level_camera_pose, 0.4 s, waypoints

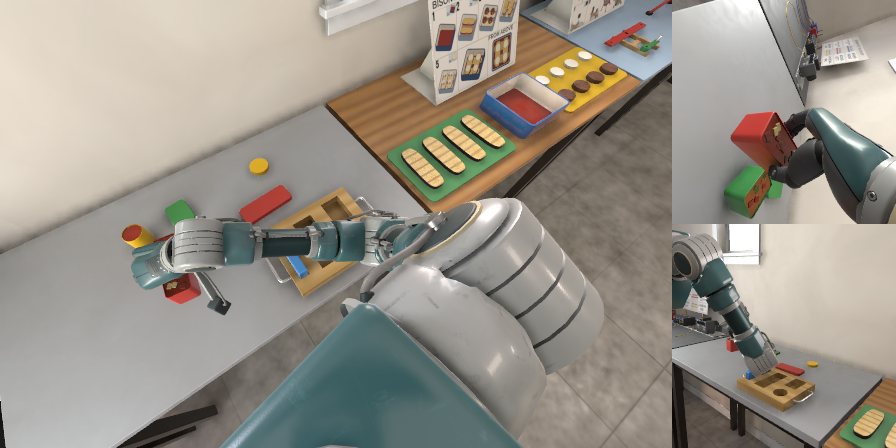R -341 565 196, -26 86 45, -88 -2 -47, 45, tips 16 16 124, 24 76 125, 7 76 125, -10 42 57, -22 42 51. Base. Camera 687, 0 88 47, 100 0 0
R415641299474586545412498453045t500500500i500500500m500500500r500500500l500500500 B500500500

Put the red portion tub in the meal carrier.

R436640306470584545413496450030t502531492i497485497m499484495r500501499
